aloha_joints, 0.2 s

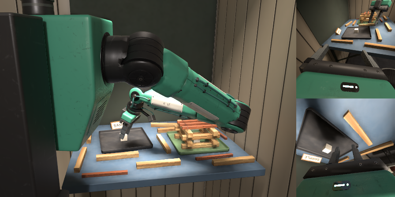R joints 41 48 -63 126 -123 74 -6, 448 -128 89, 16 36 -92, -95 29 -5, 40. L joints -23 50 -4 121 111 -30 88, 446 243 113, 57 -79 -24, -81 -49 -30, 110. Torso joints 712. Base. Camera -540 -313 510, 96 8 -25, 8 -100 0
[-0.394, 0.865, -0.077, 2.107, 1.943, -0.520, 1.537, 1.00, 0.708, 0.845, -1.101, 2.200, -2.150, 1.295, -0.098, 0.37, 0.712, 0.000, 0.000, 0.000]

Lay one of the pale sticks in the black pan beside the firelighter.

[-0.394, 0.866, -0.077, 2.107, 1.943, -0.520, 1.537, 1.00, 0.699, 0.893, -1.119, 2.234, -2.101, 1.249, -0.259, 0.37, 0.712, 0.000, 0.000, 0.000]
